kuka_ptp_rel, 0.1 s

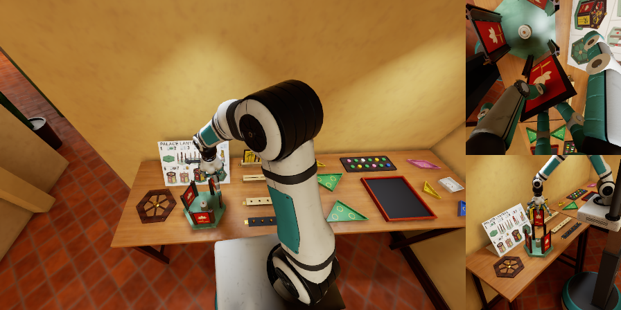R joints -28 23 116 -6 41 94, 488 207 1119, 4 -5 -100, 47 -88 6, 1, tips 0 -6 145, 90 -29 145, 6 8 147, -6 7 148, -95 -31 143. Torso joints 874. Base. Camera 19 179 1816, 64 -9 -76, -13 -99 0

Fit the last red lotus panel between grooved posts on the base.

PTP_REL {A1 -0.02, A2 0.98, A3 0.01, A4 -0.11, A5 -0.97, A6 0.16}
GRIP(7.8)
